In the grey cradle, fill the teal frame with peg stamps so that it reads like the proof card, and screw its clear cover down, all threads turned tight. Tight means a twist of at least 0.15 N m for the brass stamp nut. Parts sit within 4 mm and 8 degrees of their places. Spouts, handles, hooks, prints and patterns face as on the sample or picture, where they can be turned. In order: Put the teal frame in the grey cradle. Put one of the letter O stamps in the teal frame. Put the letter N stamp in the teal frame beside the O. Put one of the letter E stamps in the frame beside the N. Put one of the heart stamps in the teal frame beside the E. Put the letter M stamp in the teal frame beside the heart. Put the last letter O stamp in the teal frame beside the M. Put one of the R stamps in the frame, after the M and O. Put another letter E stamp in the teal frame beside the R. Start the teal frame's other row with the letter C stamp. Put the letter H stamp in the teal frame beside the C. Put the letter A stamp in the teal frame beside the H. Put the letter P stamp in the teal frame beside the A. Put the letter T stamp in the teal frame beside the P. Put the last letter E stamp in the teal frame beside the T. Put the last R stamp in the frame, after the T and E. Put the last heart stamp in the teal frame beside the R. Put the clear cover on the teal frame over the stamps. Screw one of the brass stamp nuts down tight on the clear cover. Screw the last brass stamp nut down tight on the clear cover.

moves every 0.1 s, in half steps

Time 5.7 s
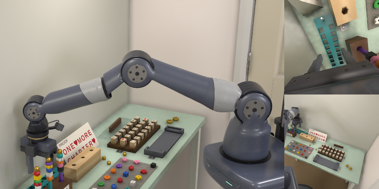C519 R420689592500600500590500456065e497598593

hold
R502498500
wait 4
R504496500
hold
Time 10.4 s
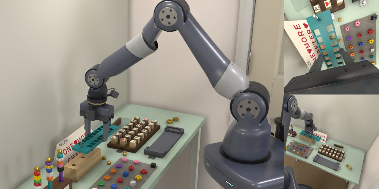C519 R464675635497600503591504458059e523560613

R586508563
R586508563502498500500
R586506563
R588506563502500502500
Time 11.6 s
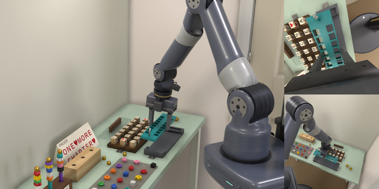C519 R520683675494600506592508461059e549552637

R541534528
R523540514
R508534505
R502522502
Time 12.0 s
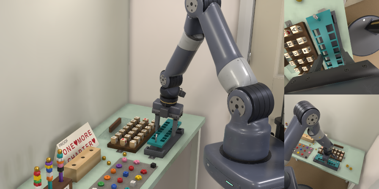C519 R525691678494600506592507461059e549556644

hold
R500500498
hold
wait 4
R498498498
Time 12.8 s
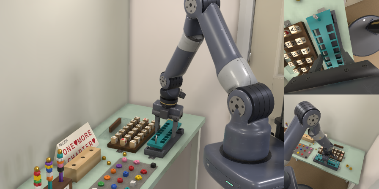C519 R525692678494600506592508461059e549557645

hold
hold
hold
R502502498500502502500
R502504496
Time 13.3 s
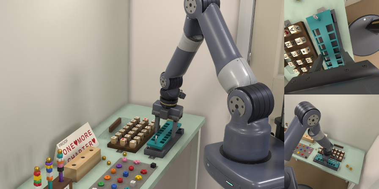C519 R525692678494600506591508461059e549557645

R500510496
R500514496
R498510496
R499502494
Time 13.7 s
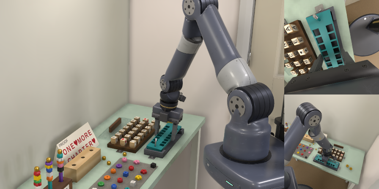C519 R524694677494600506591508461059e547559646

R499502494498500502500
R500504496496500502500
R504502498496500502500
R506500497498500500500
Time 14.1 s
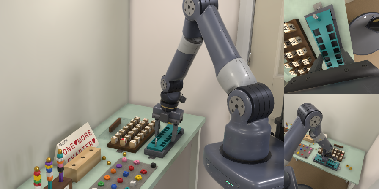C519 R525695676492600504591508460059e548559647

R504502498497500492500
R502504500493500485500
R500506500495500489500
R498504500498500496500
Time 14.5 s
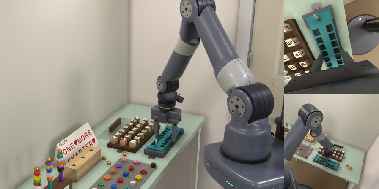C519 R525696677500600500592500460059e546561648

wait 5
R500502500
hold
hold
R500498500
hold
hold
hold
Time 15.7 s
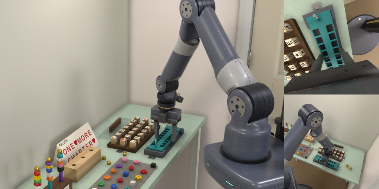C519 R525696677500600500592500461059e545561648

R500500498500500500510
R500500498500500500508
hold
hold
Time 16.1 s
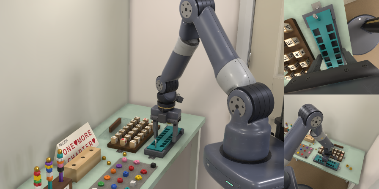C519 R525696677500600500592500461067e545562648

R500494500
R498480500
R492470499
R474468501
